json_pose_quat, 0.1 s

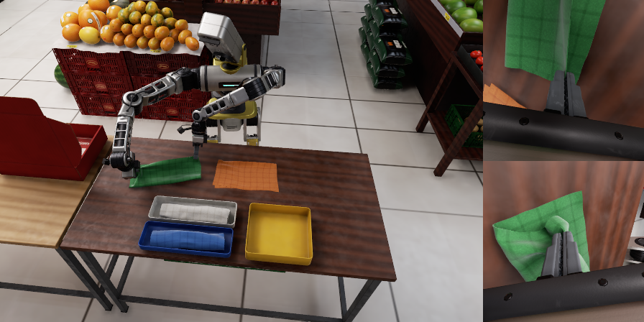R 426 -450 60, -53 1 -85, -84 -9 53, 2. L 339 -181 46, 36 -17 -92, -93 -10 -34, 2. Base. Camera 1448 -10 1159, -69 3 -72, 4 100 0
{"right": {"position": [0.426, -0.450, 0.060], "rotation": [0.184, 0.708, -0.649, -0.208], "gripper": 0.002}, "left": {"position": [0.339, -0.181, 0.046], "rotation": [0.060, -0.718, 0.667, -0.192], "gripper": 0.002}, "base": [0.000, 0.000, 0.000]}

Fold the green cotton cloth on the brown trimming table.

{"right": {"position": [0.426, -0.450, 0.059], "rotation": [0.211, 0.699, -0.642, -0.234], "gripper": 0.003}}
